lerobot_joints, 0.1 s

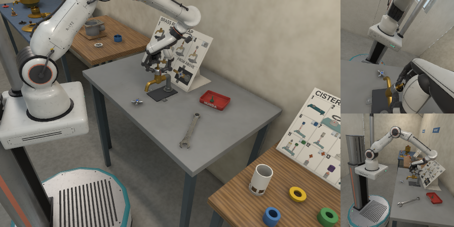R joints -13 40 79 -24 119 164, 538 149 973, -4 -1 -100, -97 25 3, 19, tips 23 36 155, 25 89 156, 9 62 91, -13 59 80, -31 59 72. Torso joints 561. Base. Camera 223 -875 1570, 28 73 -62, 94 -33 4
{"j1.pos": -12.5, "j2.pos": 40.2, "j3.pos": 79.0, "j4.pos": -24.4, "j5.pos": 119.0, "j6.pos": 163.7, "grip.pos": 14, "thumb_x.pos": 23.3, "thumb_y.pos": 35.6, "thumb_z.pos": 154.5, "index_x.pos": 24.7, "index_y.pos": 89.3, "index_z.pos": 156.3, "middle_x.pos": 9.4, "middle_y.pos": 62.0, "middle_z.pos": 90.7, "ring_x.pos": -13.4, "ring_y.pos": 59.4, "ring_z.pos": 80.3, "little_x.pos": -31.0, "little_y.pos": 59.3, "little_z.pos": 72.4, "t1.pos": 560.9, "forward.pos": 0.0, "left.pos": 0.0, "turn_left.pos": 0.0}

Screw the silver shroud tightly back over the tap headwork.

{"j1.pos": -12.1, "j2.pos": 39.7, "j3.pos": 79.9, "j4.pos": -23.2, "j5.pos": 118.0, "j6.pos": 163.8, "grip.pos": 16, "thumb_x.pos": 23.5, "thumb_y.pos": 34.4, "thumb_z.pos": 154.5, "index_x.pos": 24.7, "index_y.pos": 91.3, "index_z.pos": 156.3, "middle_x.pos": 9.4, "middle_y.pos": 62.5, "middle_z.pos": 90.0, "ring_x.pos": -13.5, "ring_y.pos": 59.3, "ring_z.pos": 80.2, "little_x.pos": -30.4, "little_y.pos": 59.2, "little_z.pos": 72.4, "t1.pos": 560.8, "forward.pos": 0.0, "left.pos": 0.0, "turn_left.pos": 0.0}
